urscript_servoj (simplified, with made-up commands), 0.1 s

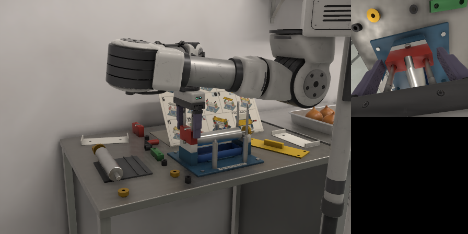R joints -40 96 85 137 -98 -89 39, 528 -157 111, 0 0 -100, 70 -71 0, 90. Torso joints 683. Base. Camera 266 776 400, 30 -92 -25, -95 -31 0
servoj([-0.7045, 1.6832, 1.4822, 2.3890, -1.7099, -1.5497, 0.6743])
rq_move(47)
set_torso([0.683])
set_base([0.000, 0.000, 0.0000])

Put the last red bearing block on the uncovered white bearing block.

servoj([-0.7074, 1.7006, 1.4278, 2.3783, -1.7608, -1.5757, 0.6818])
